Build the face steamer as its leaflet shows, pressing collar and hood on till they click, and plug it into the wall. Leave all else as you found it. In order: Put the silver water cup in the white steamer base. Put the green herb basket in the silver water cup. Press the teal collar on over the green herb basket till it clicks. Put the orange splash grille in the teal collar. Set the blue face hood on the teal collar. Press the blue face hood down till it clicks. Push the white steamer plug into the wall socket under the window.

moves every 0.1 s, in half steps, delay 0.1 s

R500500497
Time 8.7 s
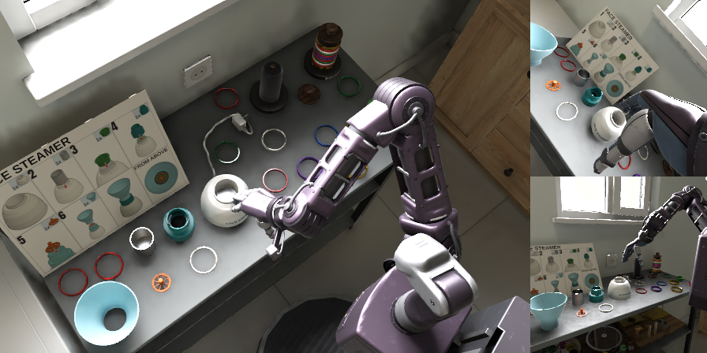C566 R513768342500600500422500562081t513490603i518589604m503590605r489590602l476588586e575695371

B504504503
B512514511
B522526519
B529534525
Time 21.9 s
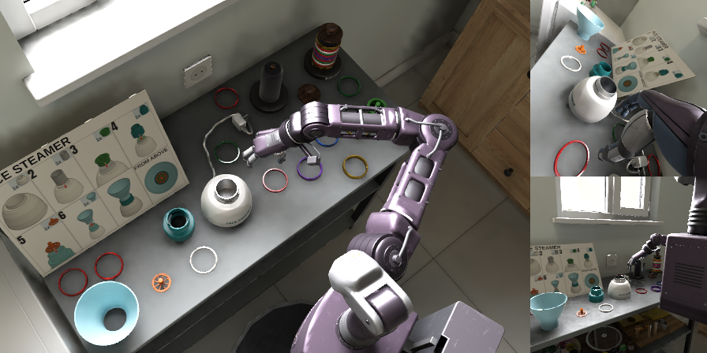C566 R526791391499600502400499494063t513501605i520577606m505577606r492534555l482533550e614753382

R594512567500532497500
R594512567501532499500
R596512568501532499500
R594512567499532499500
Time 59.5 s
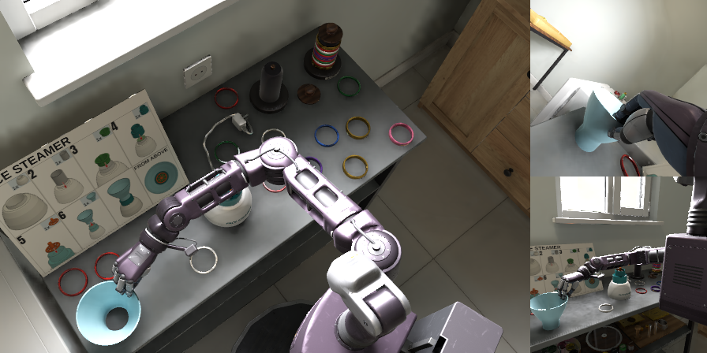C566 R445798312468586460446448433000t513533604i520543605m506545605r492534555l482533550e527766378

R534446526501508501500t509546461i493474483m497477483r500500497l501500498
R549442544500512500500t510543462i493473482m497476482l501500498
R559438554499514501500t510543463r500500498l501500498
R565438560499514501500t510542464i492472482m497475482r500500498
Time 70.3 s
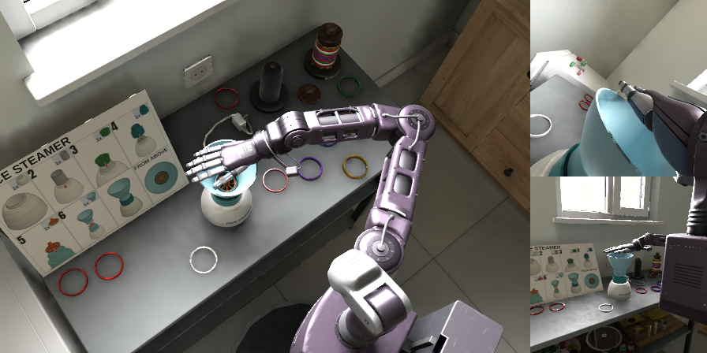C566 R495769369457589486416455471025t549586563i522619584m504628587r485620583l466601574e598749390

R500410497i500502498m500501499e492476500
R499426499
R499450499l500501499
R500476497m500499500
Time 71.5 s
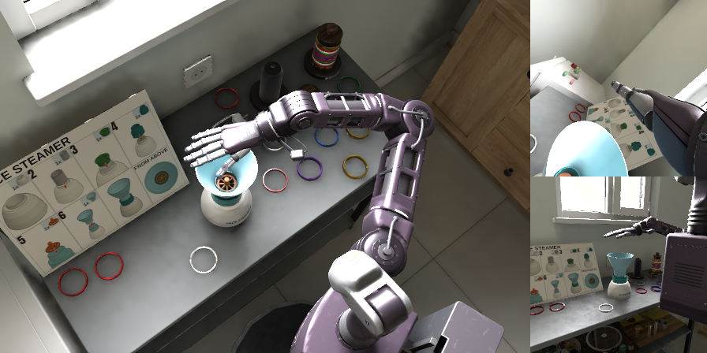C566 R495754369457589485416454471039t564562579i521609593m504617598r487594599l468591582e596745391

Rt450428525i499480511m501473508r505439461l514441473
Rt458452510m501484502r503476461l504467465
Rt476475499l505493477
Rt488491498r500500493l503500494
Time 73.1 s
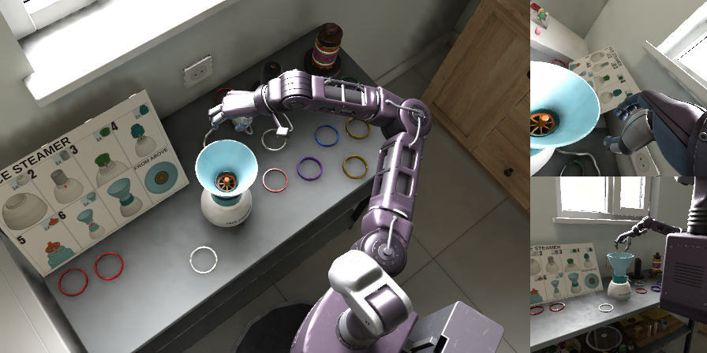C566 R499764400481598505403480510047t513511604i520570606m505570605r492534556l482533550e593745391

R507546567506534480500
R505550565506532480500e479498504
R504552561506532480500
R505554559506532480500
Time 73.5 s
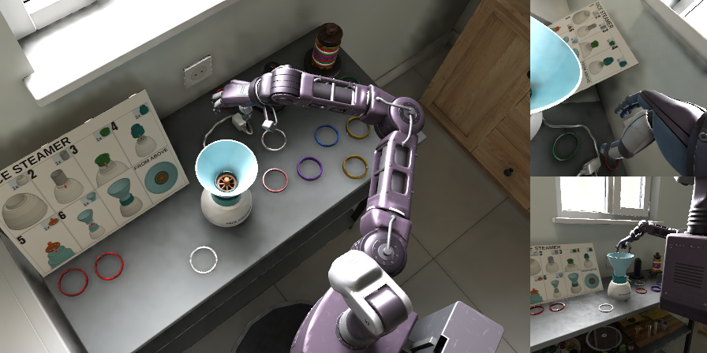C566 R501774414496599511406493532052t513507604i520571606m505572605r492534556l483533550e589745392

R504558555504532482500
R505564551506532480500
R504568547506532480500
R503570540506532480500
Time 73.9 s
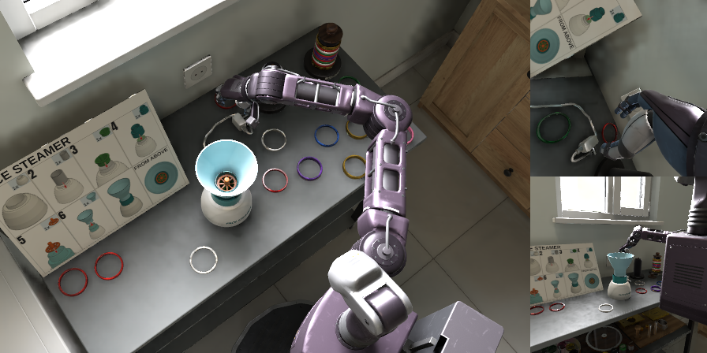C566 R502787425512598513415504552052t513507604i520571606m505572605r492534556l483533550e583747394

R501572533506532480500
R501570524506528483500
R500562514504524484500
R501550507503520489500e467510501
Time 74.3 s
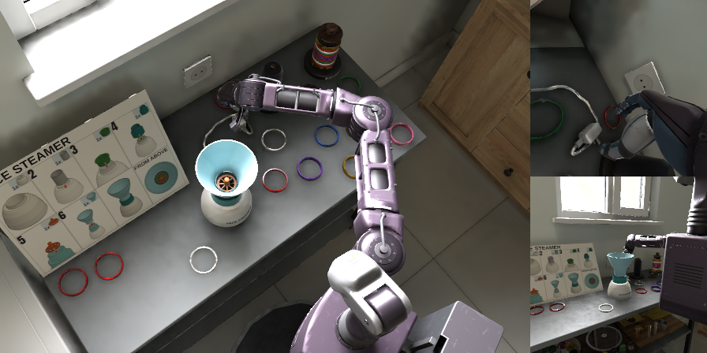C566 R503801430527596512428512568052t513507604i520571606m505572605r492534556l483533550e574751394

R500538503503516492500e475508500
R500520500503508494500e486502500
R500508497
hold
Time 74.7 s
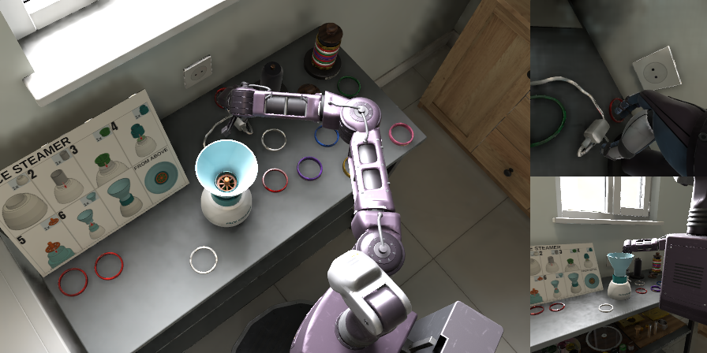C566 R503806431532594511433514573052t513507604i520571606m505572605r492534556l483533550e570752394

hold
hold
hold
hold
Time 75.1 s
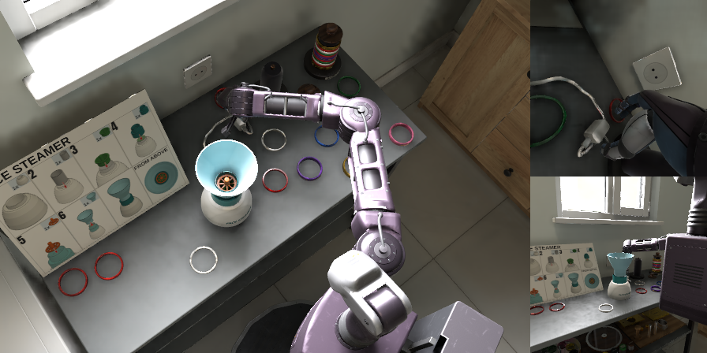C566 R503806431532594511433514573052t513507604i520571606m505572605r492534556l483533550e570752394

R503496497
hold
hold
hold
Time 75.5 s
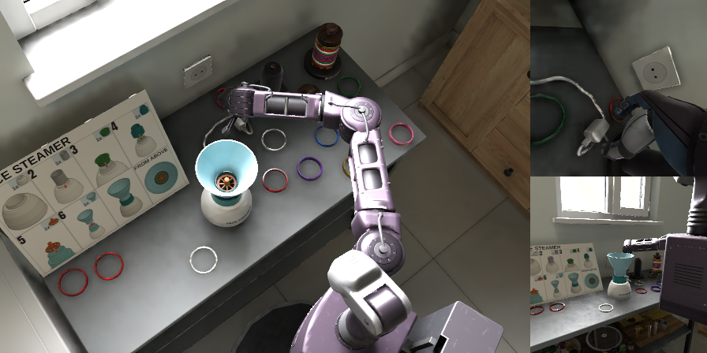C566 R503806431532594511433514573052t513507604i520571606m505572605r492534556l483533550e571751394

R500512497
R503526497
R506536497
R506540500501500501500
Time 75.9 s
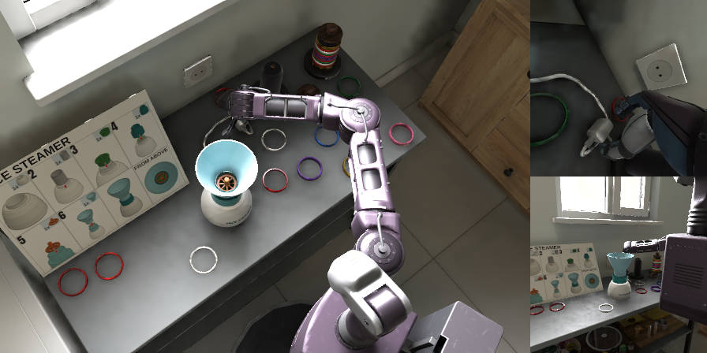C566 R504810431532594511433514573052t513507604i520571606m505572605r492534556l483533550e571753394

R506536500
R504528499
R504514499
hold
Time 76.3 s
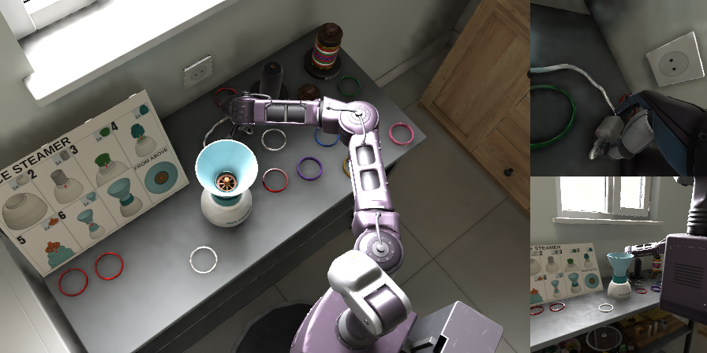C566 R505816431532594511433514573052t513507604i520572606m505572605r492534556l483533550e571756394

hold
R500500497
hold
hold
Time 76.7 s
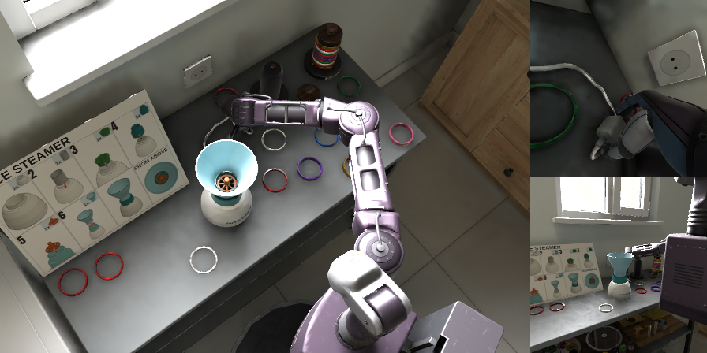C566 R505817431532594511433514573053t513507604i520572606m505572605r492534556l483533550e571756394

hold
Rt500506500i500496500m500495500
hold
Rm500495500
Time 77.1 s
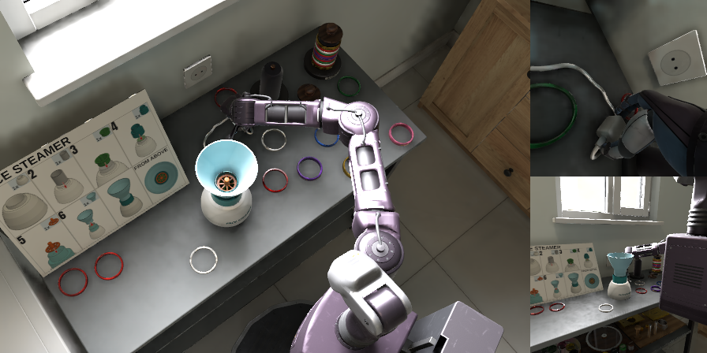C566 R505817431532594511433514573046t513510604i520569606m505569605r492534556l483533550e571756394

Rt500499500i500495500m500495500
Rt500499500m500495500
Ri501500500m500495500
Ri500502500m500495500
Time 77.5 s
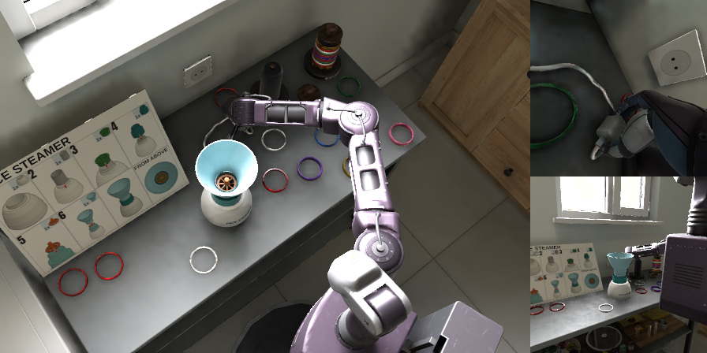C566 R505817431532594511433514573043t513509604i520566606m505564605r492534556l483533550e571756394

Rt500504500i500498500m500499500
Rt500509499i500494499m500498499r500500498l500500499
Rt500510499l500500498
Rt500508499i500495499m500496499r500500497
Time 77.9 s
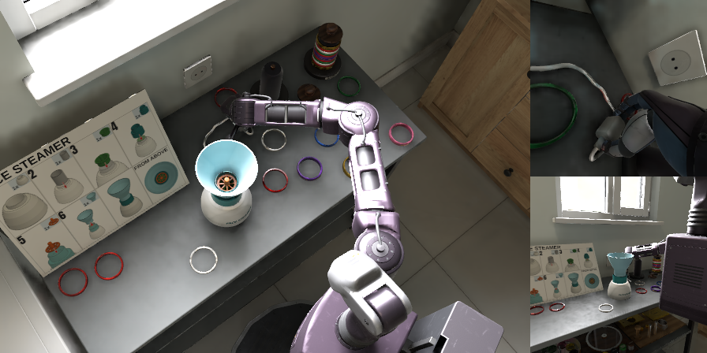C566 R505817431532594511433514573038t512513604i520564605m505562605r492534554l482533549e571756394

R501498499500492500500i499495500l500500498
R504498499500484500500t501507500r500500498l500500498
R507500499500478500500r500500498
R507502499500472500500t501505500i500497500r500500498l500500498
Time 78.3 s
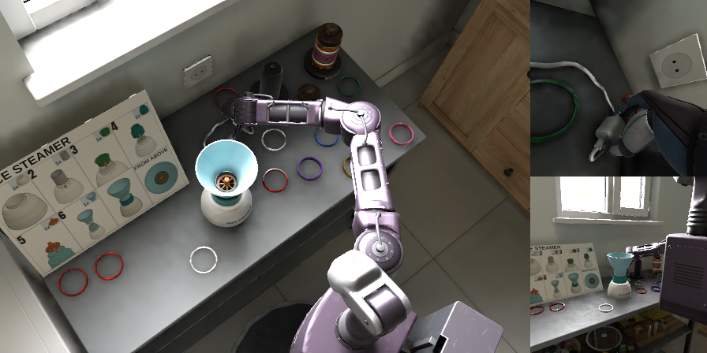C566 R506817431531594514427514567037t513513605i520563606m505562605r492534552l482533547e573756394

R506502497504470496500m500498500r500501498l500501499
R506502494511468492500i500496499l500501499
R506502494516468490500t499506499
R506502494517470492500t499507499i500495499m500497499r500501499l500501499
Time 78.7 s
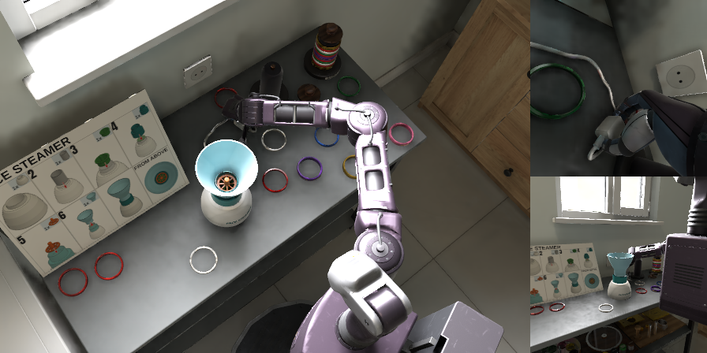C566 R506817431530592526415514550037t513512605i520563605m505562605r492535550l482534545e577756394

R507502496517470492500t499508499
R507502496517470492500r500501499
R509502494517470492500
R509502494518470493500l500500499
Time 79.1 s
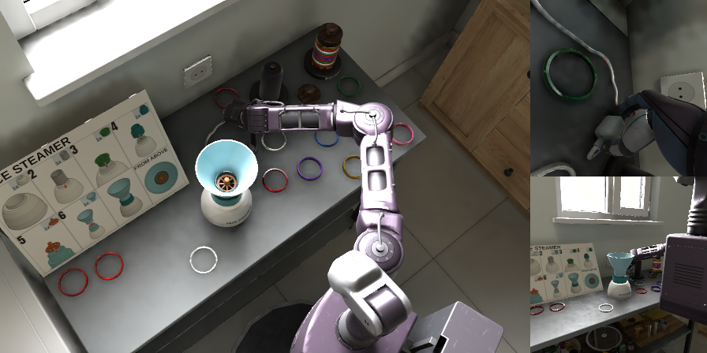C566 R508817431528586543407514533037t512513604i520563605m505562605r492536549l482535545e580756394

R509504494520468494500
R507504496518468496500
R510504496518470496500
R510504496518470496500
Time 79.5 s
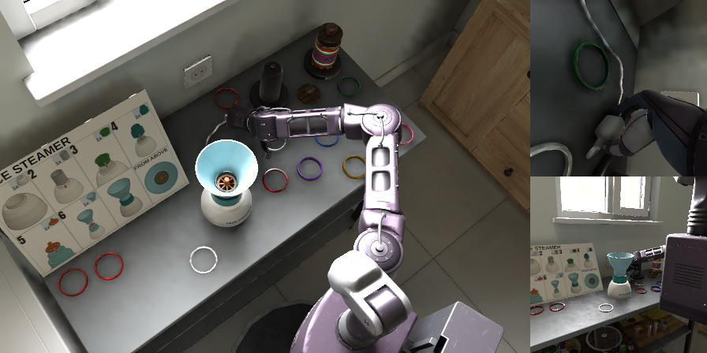C566 R509817431519578559402513514037t512513604i520563605m505562605r492536549l482535544e585756393

R510504496520470497500e524494496
R509504497518468499500
R509504497520468500500
R511504497518470502500t502507499
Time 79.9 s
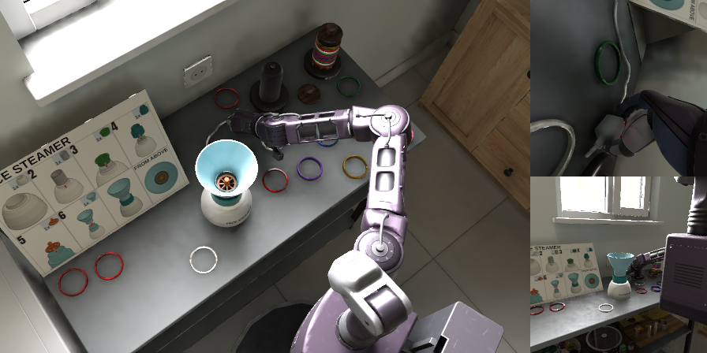C566 R510817431506570572401514495037t512513604i520563605m505562605r492536549l482535544e590755392

R511504497518470502500
R510504499518470502500
R510504501518470504500
R510504504518470504500
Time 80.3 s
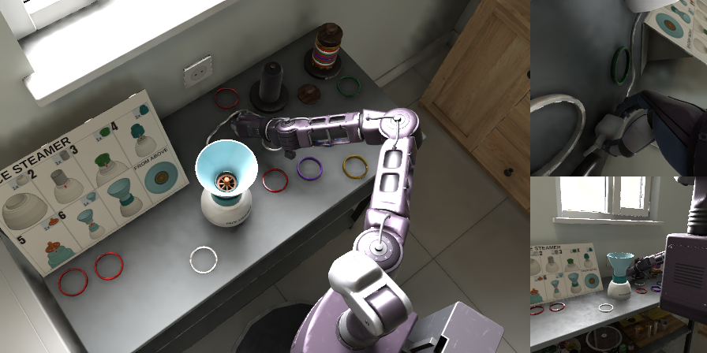C566 R511817431489560579404513476037t513513604i520563605m505561605r492536549l482535544e596756390

R508504506518470504500
R507504507518470507500
R506504506520472509500
R506504506520476506500
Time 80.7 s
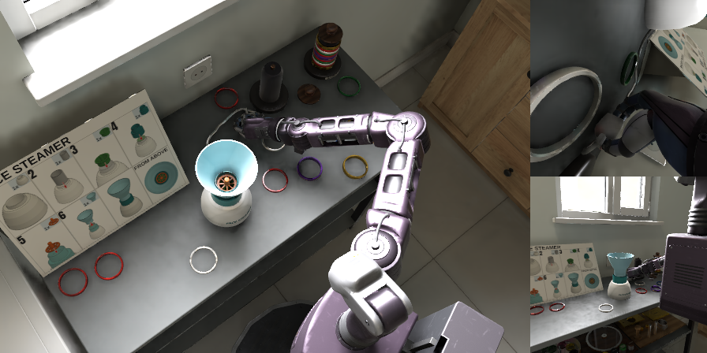C566 R512817433470548582410513459037t513513604i520563605m505561605r492536549l482535544e600757389

R500504506524484499500
R494502506528490495500
R490502504530494490500
R491500503530494487500t499508499r500500499
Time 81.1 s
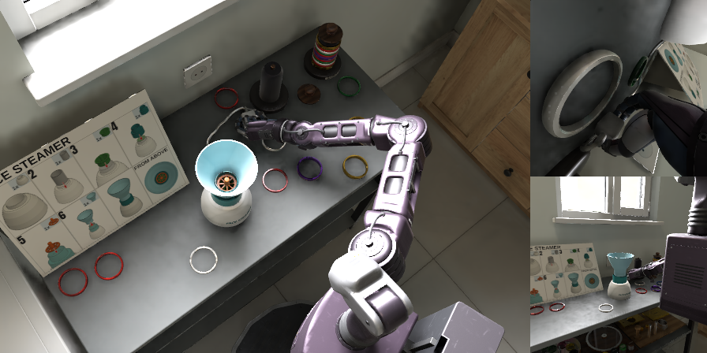C566 R512817434463534587414524454037t514512604i520563605m505561605r492536549l482535544e600759388

R490500501528494486500
R491500503524494487500
R493500501520496489500
R494500503514496492500
